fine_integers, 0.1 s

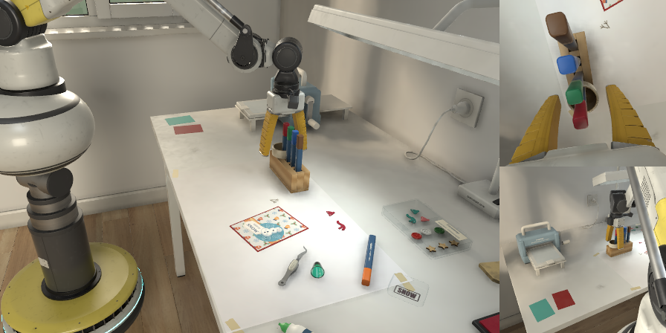R 241 -679 814, 0 0 -100, -71 71 0, 89. Camera -680 -1027 1280, 80 39 -46, 44 -90 0
24096,-67863,81373,-12030,28966,-2,8859

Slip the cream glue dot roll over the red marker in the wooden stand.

24097,-67868,83858,-12021,28970,13,8840
